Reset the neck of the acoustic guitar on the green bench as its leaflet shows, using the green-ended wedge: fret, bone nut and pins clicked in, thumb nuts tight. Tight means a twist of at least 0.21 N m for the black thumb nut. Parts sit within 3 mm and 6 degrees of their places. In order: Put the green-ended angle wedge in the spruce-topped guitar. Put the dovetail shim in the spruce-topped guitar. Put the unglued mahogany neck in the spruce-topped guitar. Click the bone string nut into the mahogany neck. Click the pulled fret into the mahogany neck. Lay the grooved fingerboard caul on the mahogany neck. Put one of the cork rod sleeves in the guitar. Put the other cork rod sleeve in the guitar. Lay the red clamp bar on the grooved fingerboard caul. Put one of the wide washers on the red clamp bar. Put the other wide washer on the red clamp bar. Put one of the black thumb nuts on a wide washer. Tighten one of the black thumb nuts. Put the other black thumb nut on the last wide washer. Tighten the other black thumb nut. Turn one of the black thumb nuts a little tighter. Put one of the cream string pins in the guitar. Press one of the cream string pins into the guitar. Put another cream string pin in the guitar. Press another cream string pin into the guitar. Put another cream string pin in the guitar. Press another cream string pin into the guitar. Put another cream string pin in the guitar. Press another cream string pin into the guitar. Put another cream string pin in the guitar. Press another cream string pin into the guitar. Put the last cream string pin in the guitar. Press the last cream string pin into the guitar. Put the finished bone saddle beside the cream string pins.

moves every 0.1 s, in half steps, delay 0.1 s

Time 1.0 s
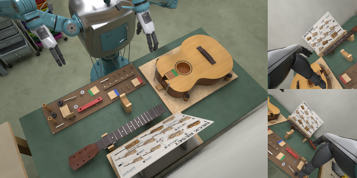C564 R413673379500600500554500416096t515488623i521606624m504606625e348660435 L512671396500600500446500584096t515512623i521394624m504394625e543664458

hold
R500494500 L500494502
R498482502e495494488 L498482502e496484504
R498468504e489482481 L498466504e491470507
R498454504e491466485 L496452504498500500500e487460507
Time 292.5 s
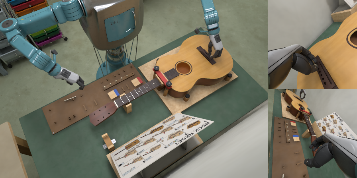C564 R423721365500600500595500468040t515519625i524574626m506574625e349681419 L617736425505600495448506585009t515465624i524441625m506441625e595688521

L513494481507500509500
L509500487506502506500
hold
L500504500
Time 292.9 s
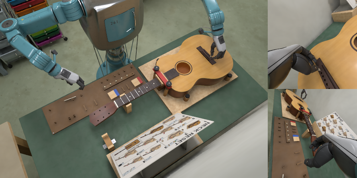C564 R424721365500600500595500468040t515519625i524574626m506574625e349681419 L619734422500600500448500585009t515465624i524441625m506441625e595688516

L500512500
L500516500
L500516500
L500520500
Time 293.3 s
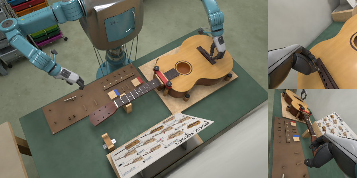C564 R423721365500600499595500468040t515519625i524574626m506574625e349681419 L619736422500600499448501585009t515466624i524441625m506441625e595688515

L500524500
R502500498 Lt501499500
L500514502
hold
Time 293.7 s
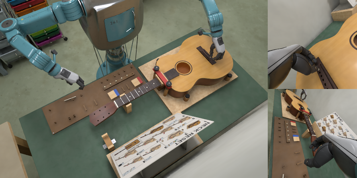C564 R423721365500600499595500468040t515519625i524574626m506574625e349681419 L619737422500600499448501585010t514466624i524441625m506441625e595689515

hold
L500496500
L496482500t502499500
L470474496
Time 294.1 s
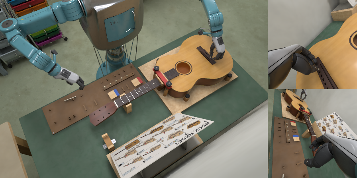C564 R424721365500600500595500468040t515519625i524574626m506574625e349681419 L618736422500600500448500585009t515465624i524441625m506441625e595689515

L438476494500502500500t500501500i500499500m500499500
L413484488500506500500
L399494485500506500500t499502500
L393500486500506500500i500499500e501500484
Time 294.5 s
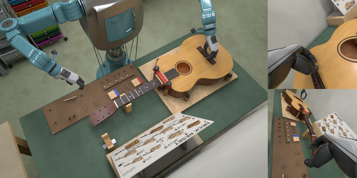C564 R424721365500600500595500468040t515519625i524574626m506574625e349681419 L602732420501600499450501587011t516466624i524440625m506440625e595689515

L391500486500506502500i500499500m500499500e500504474
L393498486502506502500e498510466
L393498486502506500500t500501500i500499500m500499500
L393498484500508500500i500499500
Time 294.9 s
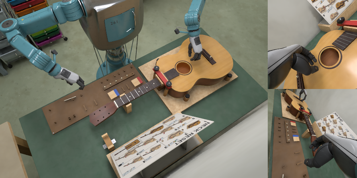C564 R424721365500600500595500468040t515519625i524574626m506574625e349681419 L578732417500600500454500589013t515467624i524439625m506439625e595690507

L393500484500508500500t500501500i500499500m500499500
L393500486500506502500t500501500i500499500
L393500486500506502500t500501500i500499500m500498500
L393500486502506500500t500501500i500499500e476512422
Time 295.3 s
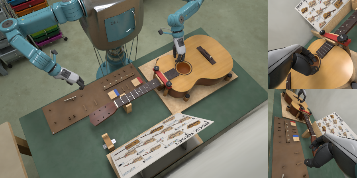C564 R424721365500600500595500468040t515519625i524574626m506574625e349681419 L556732414500600499459501591015t515468624i524438625m506438625e591695494

L393498486502506500500t500501500i500499500e468508415
L393498484500506500500t500501500i500499500e462510415
L395502486500506500500
L397514486500508500500
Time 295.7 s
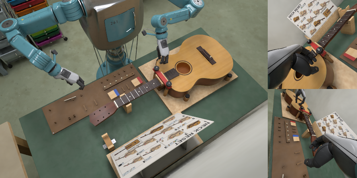C564 R424721365500600500595500468040t515519625i524574626m506574625e349681419 L533732412500600500462500593017t515469624i524437625m506437625e583697476

L401528487500506500500
L405544487500506500500
L409554487500506500500
L411558489500506500500e437534457
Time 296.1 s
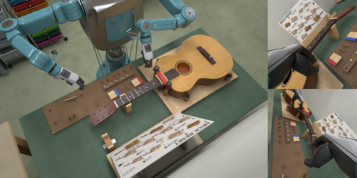C564 R424721365500600500595500468040t515519625i524574626m506574625e349681419 L512740409501600500467500594017t515469624i524437625m506437625e570704463

L411558489500506502500e435530461
L413556488e432530467
L419552488500504500500e434530473
L434542491498504500500e447524480
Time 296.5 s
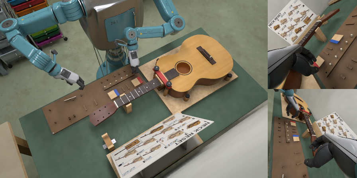C564 R424721365500600499595500468040t515519625i524574626m506574625e349681419 L494752407500600500470500595017t515469624i524437625m506437625e555711456

L454530495498504500500
L478516498
hold
L500500500
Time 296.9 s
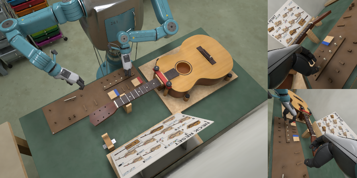C564 R424721365500600500595500468040t515519625i524574626m506574625e349681419 L488756406501600500471501596017t515469624i524437625m506437625e550713454

hold
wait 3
L502518500
L502536500502500502500t500497500i500503500m500503500
L500540500t501496499i500502499m500502499
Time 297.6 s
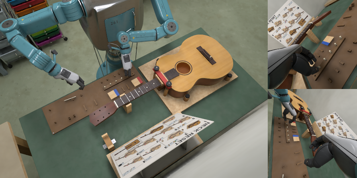C564 R423721365500600500595500468040t515519625i524574626m506574625e349681419 L488759406500600500471500596017t515469624i524437625m506437625e550715455

L500532500t500498500i500502500m500502500
L500518500t500497500i500501500
Lt500497499i500501500m500501500
Lt500499500i499500500
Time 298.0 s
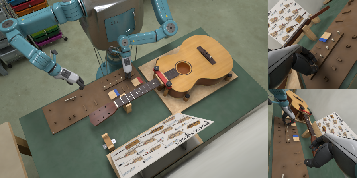C564 R423721365500600500595500468040t515519625i524574626m506574625e349681419 L488764406500600500471499596012t515466624i524439625m506439625e550717456

Lt500498500i500502500m500503500
Lt500498500i500504500m500504500
Lt500498500
Lt500498500i500501500m500501500
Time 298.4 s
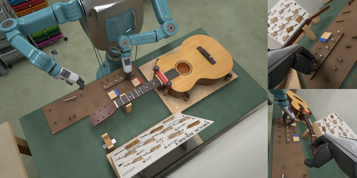C564 R424721365500600500595500468040t515519625i524574626m506574625e349681419 L488764406499600500471500596006t515464624i524442625m506442625e550717456

Lt500497499i500500499m500501499
Lt500501500i500499500m501500500
Lt500498500i500502500m500502500
Lt500501501i500500501m500501501
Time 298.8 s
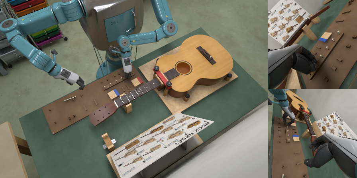C564 R424721365500600500595500468040t515519625i524574626m506574625e349681419 L488764406499600500471500596004t515462624i524443625m507444625e550717456

Lt500497501i500504501m500504501
Lt500496500i500504500m500505500
Lt500495500i500506500
L500490500t500497499i500502499m500501499
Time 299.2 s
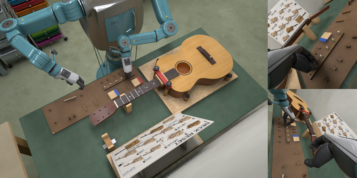C564 R424721365500600500595500468040t515519625i524574626m506574625e349681419 L488764406499600500471500596000t515461625i524446626m507447626e550717456

L500478500t500496498i499501499m500501499
L500470500
L498470500
L498482500t500497499e501486492
